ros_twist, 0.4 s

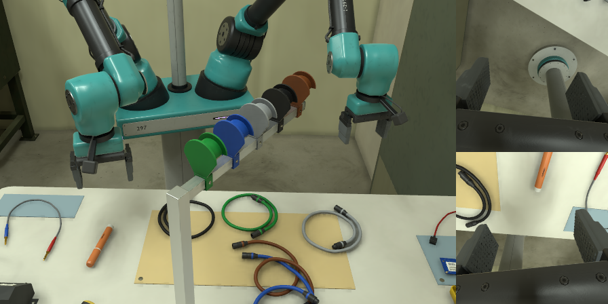R 646 -281 168, 0 0 -100, 0 -100 0, 94. L 629 348 164, 0 0 -100, 0 -100 0, 94. Camera 1469 -240 758, -80 23 -56, 27 96 1

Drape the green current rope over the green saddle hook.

right_twist: {linear: {x: -0.005, y: 0.036, z: -0.010}, angular: {x: -0.02, y: 0.00, z: -0.13}}
right_gripper: {position: 0.054}
left_twist: {linear: {x: 0.000, y: 0.000, z: 0.000}, angular: {x: 0.00, y: 0.00, z: 0.00}}
left_gripper: {position: 0.094}
